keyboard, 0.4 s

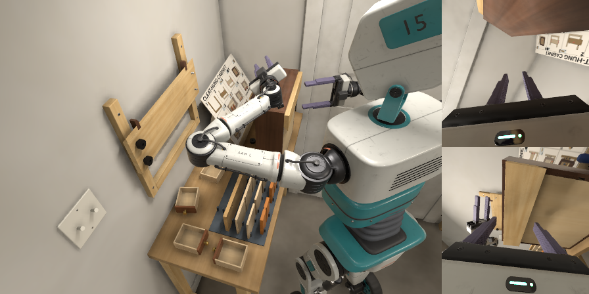R 285 733 1003, -100 0 -8, 0 100 0, 104. L 101 572 1022, -2 8 100, -82 57 -7, 40. Base. Camera 1040, -8 70 71, 99 11 0

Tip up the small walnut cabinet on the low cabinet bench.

L> d12 f1 w1 k1 e3 l24
